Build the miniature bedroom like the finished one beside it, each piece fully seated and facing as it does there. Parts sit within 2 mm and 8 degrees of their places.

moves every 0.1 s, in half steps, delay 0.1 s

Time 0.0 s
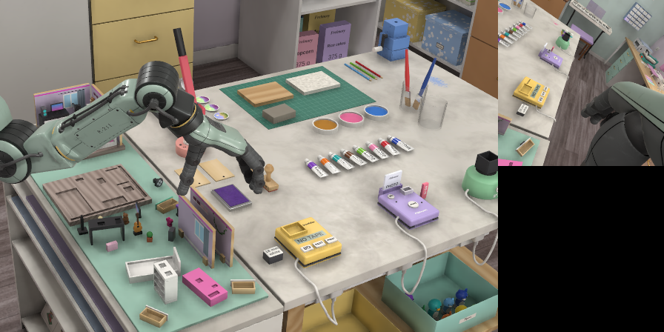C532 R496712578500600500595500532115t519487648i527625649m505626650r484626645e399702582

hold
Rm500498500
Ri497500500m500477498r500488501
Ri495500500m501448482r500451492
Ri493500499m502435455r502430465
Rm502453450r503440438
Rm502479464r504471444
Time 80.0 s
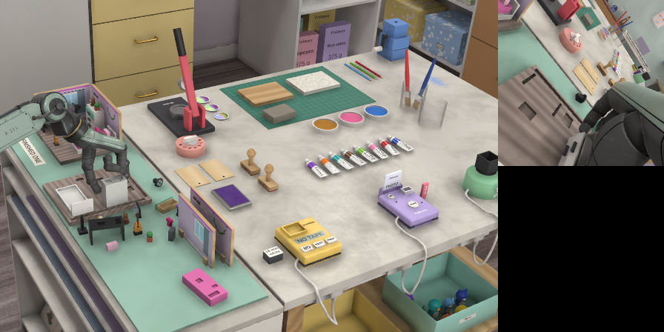C532 R428780676516596478583499555035t520519648i520593650m508554576r486551567e341724603

Rt500497500i500503500
Rm500499504r500498504
Rm500498508r501497507
R497500505m500498509r501497508
R492500512m500499508r501499507
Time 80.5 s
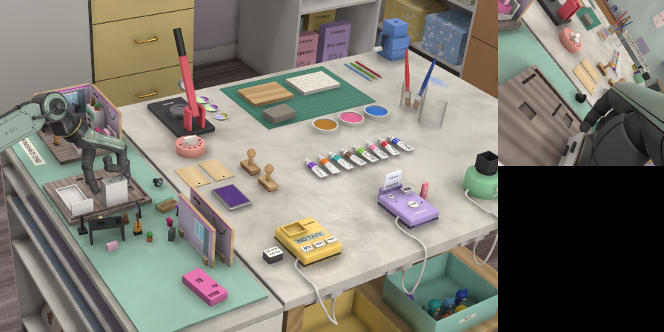C532 R428780677516596478583499555039t520516649i520596650m508553582r486549572e341724603

R490500515m500500506r500500506
R490500515
R494500513
hold
R499498502
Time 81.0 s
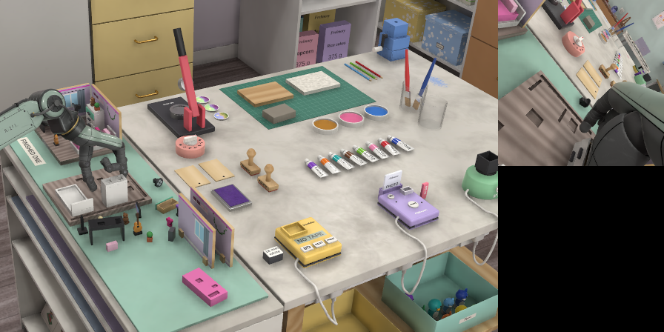C532 R425780680516596478583499555039t520516649i520596650m508552589r487548579e341724604

hold
hold
R502500501501506498500t500504500i500497500
R504500500502512496500t500507500i500493500
Rt500510500i500490500
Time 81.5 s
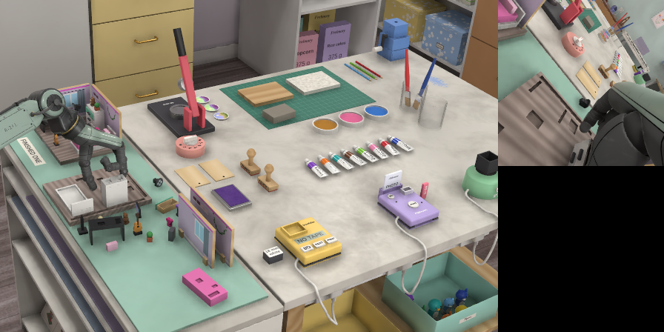C532 R426780680517596478585497553037t520518649i520595650m508552589r487548579e341724604

R501500498500504500500t499511500i500489500
R502500496t500510500i501490500
R502500496t500507500i501495500
Rt500502500i500496500
R501500498t500499500
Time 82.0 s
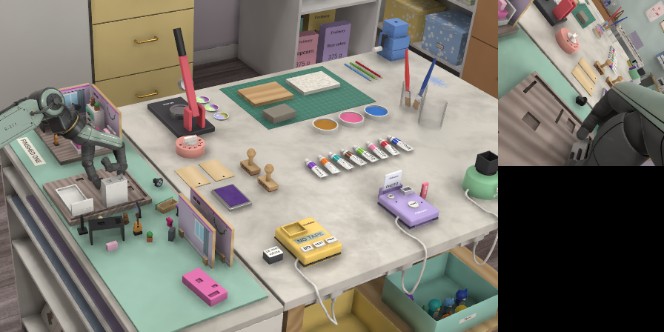C532 R426780680516596477587497550017t520531649i520582650m508552589r487548579e342724605

R502500496t500503499i500494499m500500499r500500499
R502500496t500499500i500499500m500500501r500500501
R502500496t500504499i500497499m499500500r500500499
R503500495t500500501i500502500m500500501r500500501
R503500495
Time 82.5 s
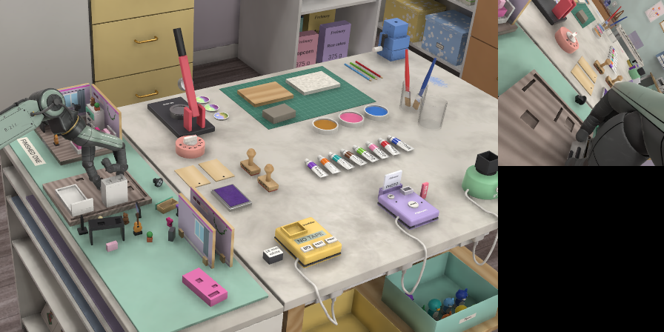C532 R426780679516596477587497550014t520532648i520578650m508552589r487548579e341724604

R503500495t500501500i500499500
Rt500506498i500494499m500500497r500500497
R501500498t500505499i500496500m500499496
Rt500501500i500499500r500500496
Rt499496501i499505501m499500503r500500502
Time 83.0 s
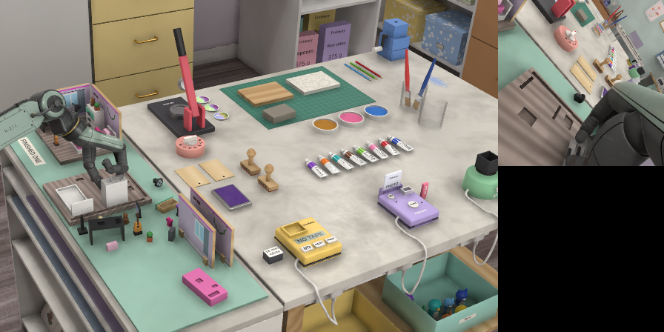C532 R427780678516596477587497550007t520537648i521575649m508552587r487548577e341724604

Rt499494501m500500503
hold
Rt500498500m500501501
hold
R498498504t500497500i499504500
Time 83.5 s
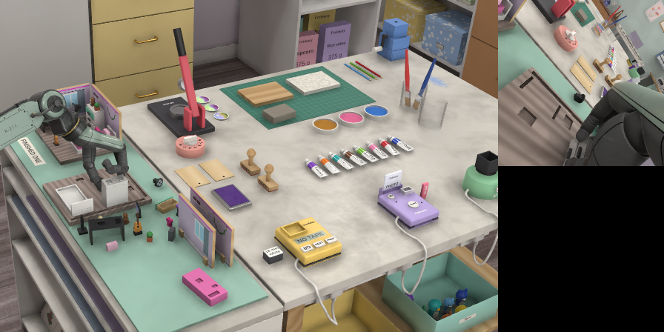C532 R427780678516596477587497550015t519532649i520579650m508552590r487548579e341724604

R493496510t500494500i499508500
R496480509t500491500i499510500
R500460504t500489500i499511500
R512432499500496500500t500489500i500511500
R524408496499492502500t500490500i500510500
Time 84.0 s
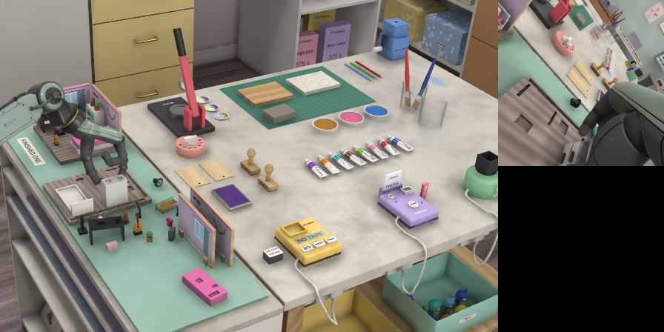C532 R427773679517596477586497550031t519521649i519591650m508553590r487548579e341724604

R555432492501486503500i500506500
R591484487501478503500
R606532485499476502500
R603562486499476502500
R587574487502482501500
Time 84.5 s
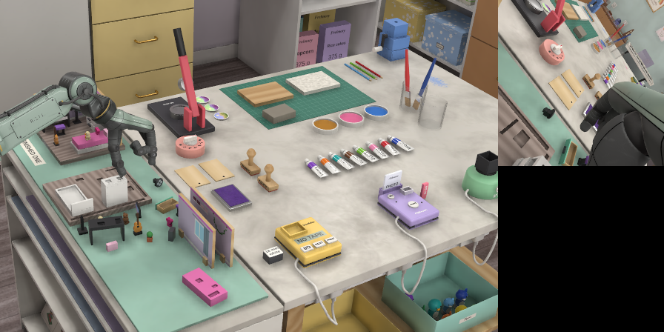C532 R447767677518596480576499565043t519514649i519599650m508553590r487548579e350723609

R571572488502488501500
R546562492
R524548496
R507530499
R500512500
